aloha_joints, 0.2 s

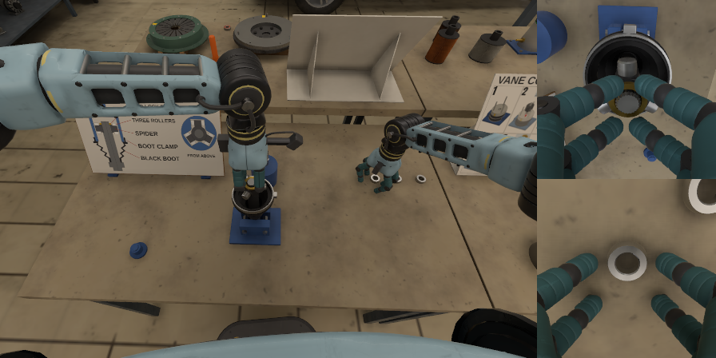R joints 70 47 -101 64 -92 61 -22, 524 -363 15, 0 0 -100, -75 -66 0, 41, tips 19 -28 131, 19 29 131, -19 28 131, -19 -28 131. L joints 100 19 -101 102 -82 81 -103, 408 6 239, 0 0 -100, -100 9 0, 7, tips 19 13 129, 19 -10 128, -19 -10 129, -19 10 129. Torso joints 754. Base. Head -4 56. Camera 124 -6 662, 55 -4 -83, -8 -100 0
[1.752, 0.336, -1.758, 1.787, -1.429, 1.413, -1.806, 0.06, 0.019, 0.013, 0.129, 0.019, -0.010, 0.128, -0.019, -0.010, 0.129, -0.019, 0.010, 0.129, 1.219, 0.827, -1.766, 1.119, -1.598, 1.056, -0.392, 0.37, 0.019, -0.028, 0.131, 0.019, 0.029, 0.131, -0.019, 0.028, 0.131, -0.019, -0.028, 0.131, 0.754, 0.000, 0.000, 0.000, -0.078, 0.979]

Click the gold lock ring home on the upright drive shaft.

[1.759, 0.342, -1.750, 1.793, -1.420, 1.418, -1.806, 0.38, 0.019, 0.029, 0.131, 0.019, -0.030, 0.132, -0.019, -0.030, 0.131, -0.019, 0.030, 0.131, 1.213, 0.822, -1.767, 1.109, -1.595, 1.053, -0.397, 0.33, 0.019, -0.026, 0.131, 0.019, 0.026, 0.131, -0.019, 0.029, 0.131, -0.019, -0.029, 0.132, 0.753, 0.000, 0.000, 0.000, -0.079, 0.979]
